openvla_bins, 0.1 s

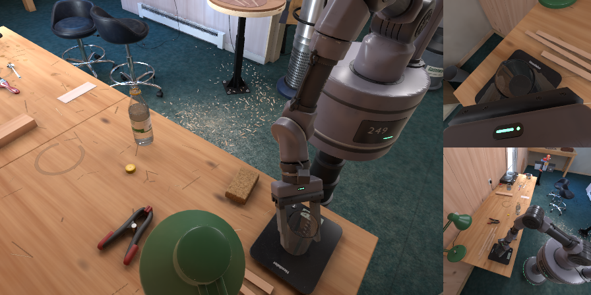R 189 218 707, 11 98 14, -97 13 -19, 70. Camera 707, 5 -71 -70

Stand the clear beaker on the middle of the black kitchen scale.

128 128 128 128 128 128 254
